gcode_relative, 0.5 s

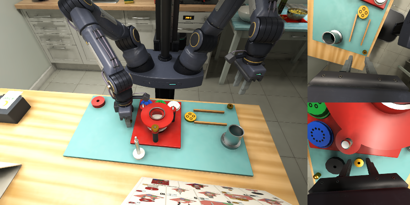R 471 -124 886, 0 0 -100, 98 21 0, 44. L 386 318 1043, 0 0 -100, -97 -24 0, 37. Base. Camera 912 59 1495, -67 -10 -73, -12 99 -3

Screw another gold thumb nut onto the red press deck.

T1 G91 G1 X0.1 Y0.0 Z4.2 A0.0 B0.0 C0.0 S14.0
